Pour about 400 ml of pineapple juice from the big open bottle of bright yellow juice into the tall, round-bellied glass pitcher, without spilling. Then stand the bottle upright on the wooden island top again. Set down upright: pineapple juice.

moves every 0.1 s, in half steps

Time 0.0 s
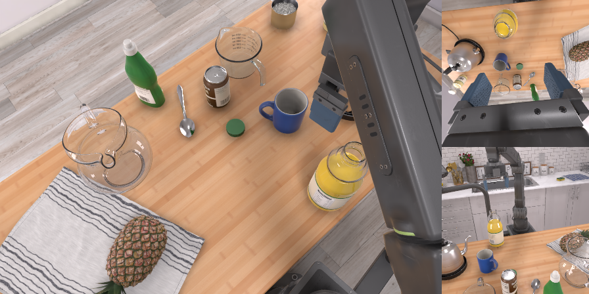C563 R536595315500600500431500428094

hold
R500502500
R502508500498500496500
R504516500494498492500
R504526502491496488500
R506536502489494483500
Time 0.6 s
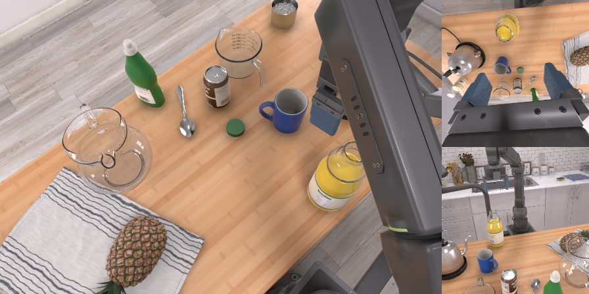C563 R537598315505600496432501427094

R508544500485494479500
R510550499483494475500
R510552499483492473500
R510550499483490473500
R510548499483490473500
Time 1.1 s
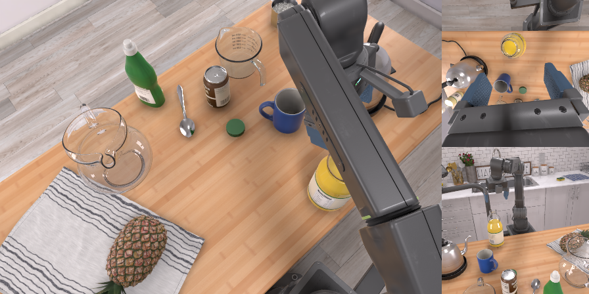C563 R539611315528594483438504422094

R510548499482490471500
R508546500482488471500
R506542500483488473500
R504540500485488473500
R504540500486488471500
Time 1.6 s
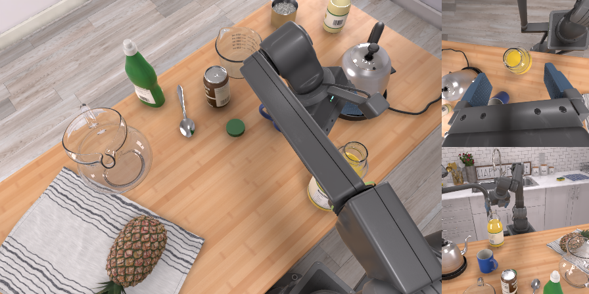C563 R541623315554580473448507415094

R502538500486486471500
R500534498487486473500
R500532496489486475500
R498528496491488478500
R498522498493490482500
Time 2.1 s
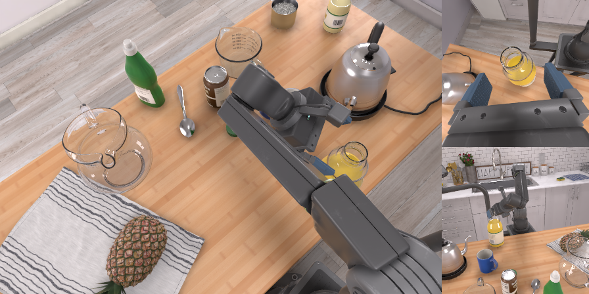C563 R541633315575560473461508408094

R500514498495492486500
R500508498498494492500
R500504498498498496500
R500502500
R500502500500500500500
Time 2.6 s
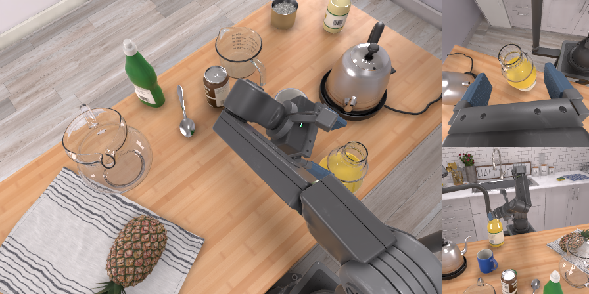C563 R541635314581554475466508406094

R500500500
hold
R500502500500500498500
R502506500498498496500
R504512498496494494500
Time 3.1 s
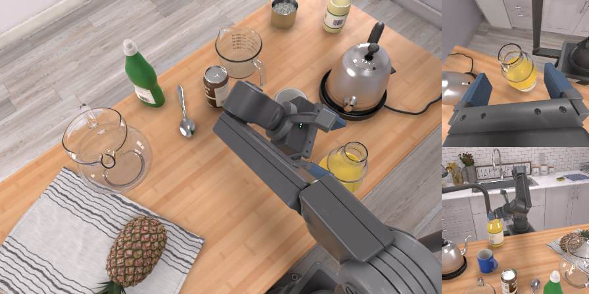C563 R542635314581553475466508406094

R504520496495490490500
R506526496493488484500
R510530495491486480500
R514528495491484480500
R516522495493486480500
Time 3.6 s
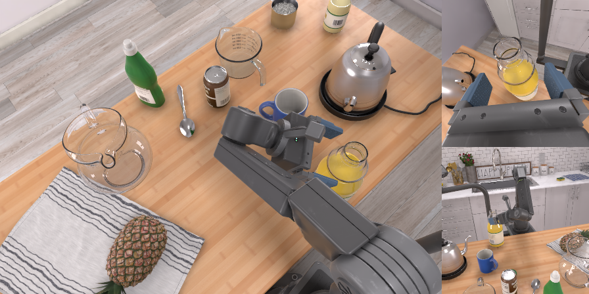C563 R544642313590539482479506402094

R518514495493490482500
R518510497495492484500
R516506497495492484500
R514504497497492486500
R512502497497492488500
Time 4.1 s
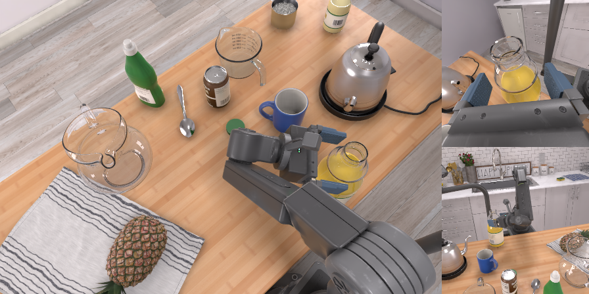C563 R548645312597524489488503401094

R510502499497494488500
R510502499497496488500
R510500499497494490500
R508500500497494490500
R506500500499496490500
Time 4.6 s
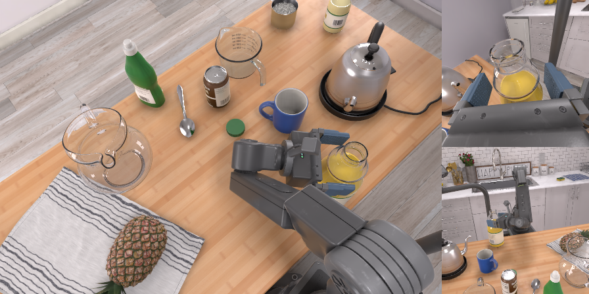C563 R551645312599513494494502400094

R506500500500496492500
R506500500498496492500
R506500500498496492500
R504500500500496494500
R504500500500496494500
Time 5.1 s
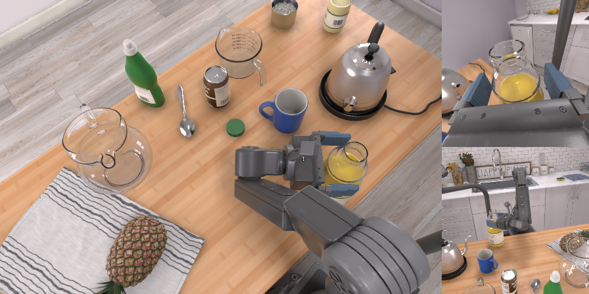C563 R552645312600506498497501400094

R504500500498496494500
R504500500498496494500
R502500500500496494500
R502502500500496496500
R502502500500498496500
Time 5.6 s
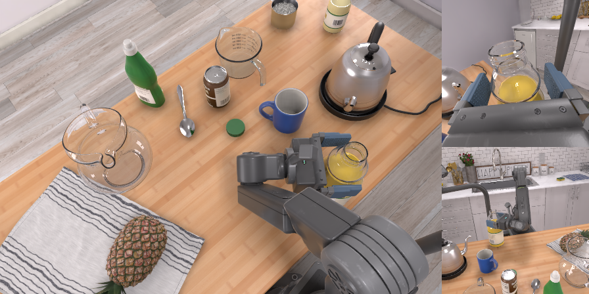C563 R553645312600501501501500400094

R502500500500498498500
hold
hold
R500500502500500500460
R500500502500500500460
R500500500500500500460
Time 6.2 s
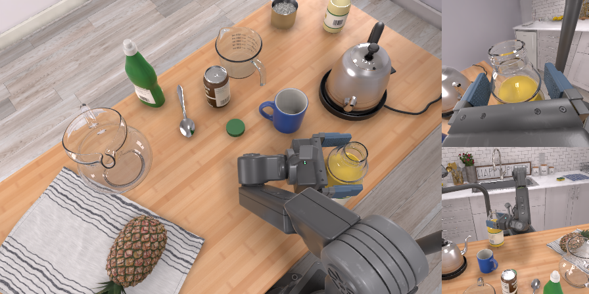C563 R553645312600500502502500400094

hold
hold
R500500500500500500460
R500500500500500500460
R500500500500500500490
R500500500500500500490
R500500500500500500490
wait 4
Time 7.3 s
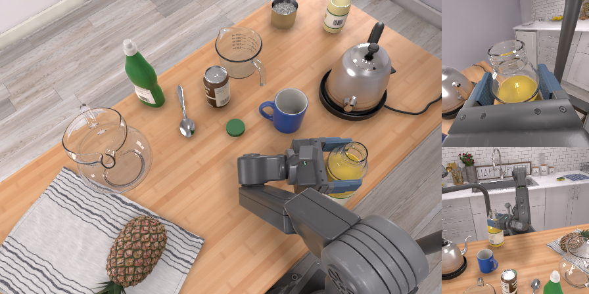C563 R553645312600500502502500400074

R496496502
R490490505500498500500
R480480507500494500500
R472466510502490498500
R463452514502486498500
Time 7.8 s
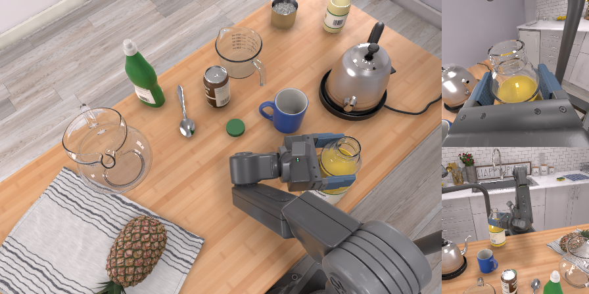C563 R549641314600500508508500400074

R451446517502482498500
R437446517500478498500
R427446520500474498500
R421448520498472498500
R417452519494472496500
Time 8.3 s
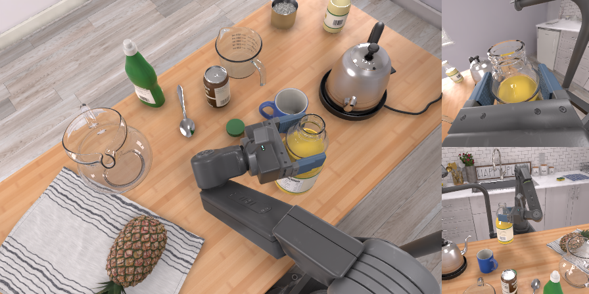C563 R530628319596501530530498405074

R415460517490472495500
R413466517488472493500
R415472515485472491500
R419476512483474489500
R425480512483476487500
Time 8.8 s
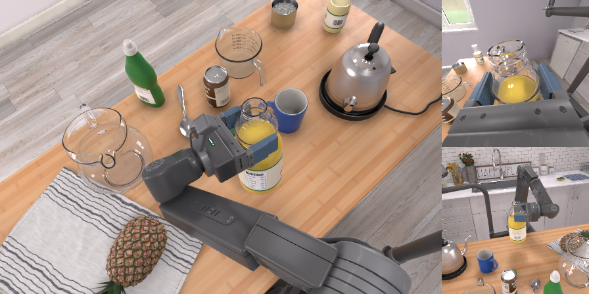C563 R507622322586501552551483416074

R428484510481476485500
R430486508479478483500
R432488508479480481500
R434490508481480481500
R438492505481482479500
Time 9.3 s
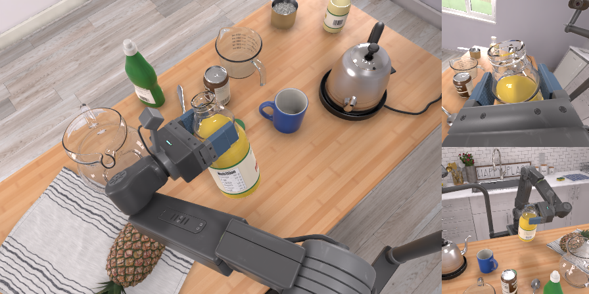C563 R489620324574500567562461432074

R440494505479482479500
R440494505479482477500
R440494503481482477500
R442494503481484475500
R442494503481484475500
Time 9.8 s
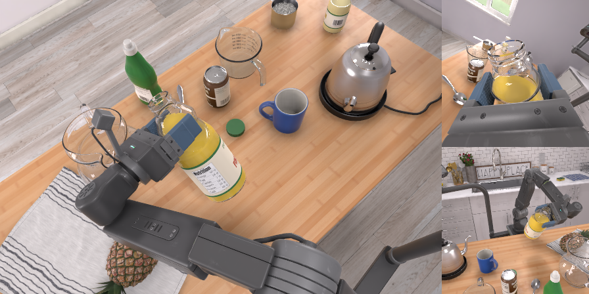C563 R473619325563500577562439450074

R440492503481482475500
R440494501483482473500
R440494501482484471500
R442494501482484471500
R442494499485484473500
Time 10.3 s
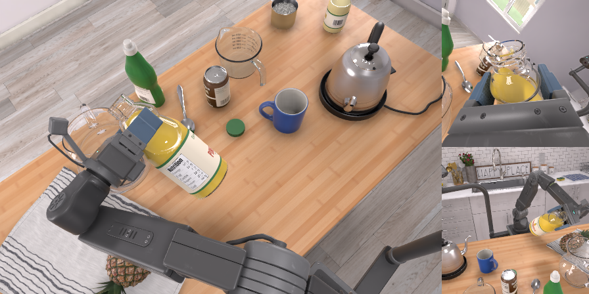C563 R457619325551501586553421469074

R446494499487484473500
R454494500489486475500
R462494500491488478500
R470492500493492482500
R482494499493494484500
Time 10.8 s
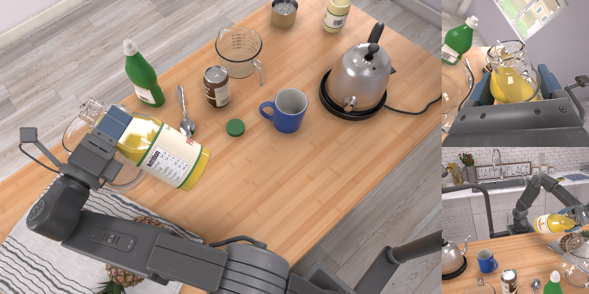C563 R446619325541500591545413480074

R490494499
R496494498497498490500
R498494500497500488500
hold
R502496500497500488500
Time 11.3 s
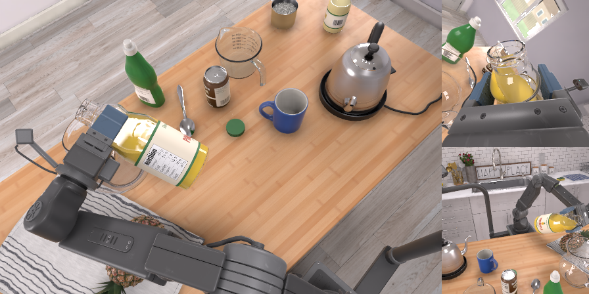C563 R445619325540500591542411482074

hold
R500494500497500490500
R500494500
hold
hold
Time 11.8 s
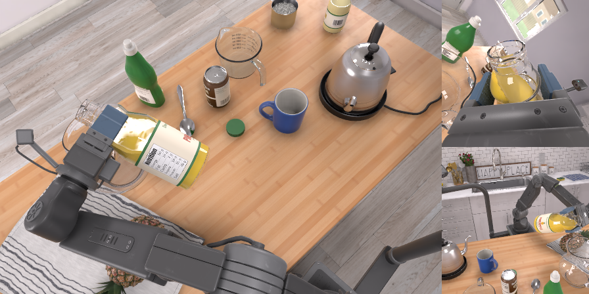C563 R445619325540500592541411482074

hold
hold
R500494500497500488500
R502496500495500486500
R502496500495500484500
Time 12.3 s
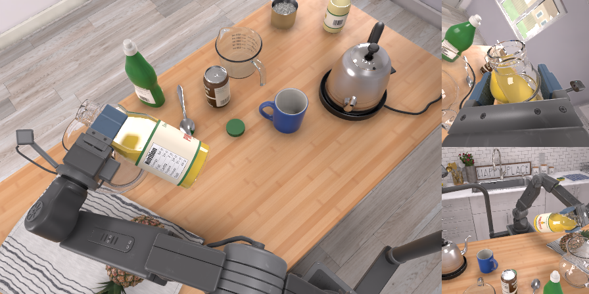C563 R445619325540500591539409483074

R502496500493500482500
R500496498493500480500
R500496498493500480500
R500496500493500482500
R500496500493500482500
